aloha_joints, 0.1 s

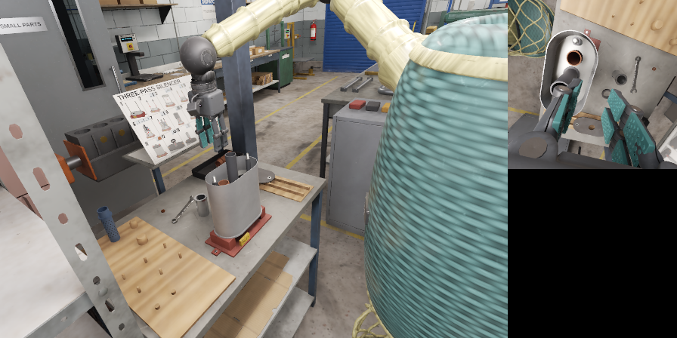R joints 138 46 46 122 -68 -73 -15, 610 -217 323, 2 -7 -100, 97 -26 4, 40. Torso joints 749. Base. Camera 240 414 627, 32 -81 -49, -94 -33 -7
[2.407, 0.799, 0.808, 2.132, -1.191, -1.273, -0.255, 0.36, 0.749, 0.000, 0.000, 0.000]

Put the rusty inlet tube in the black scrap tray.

[2.411, 0.789, 0.843, 2.184, -1.135, -1.234, -0.202, 0.36, 0.747, 0.000, 0.000, 0.000]
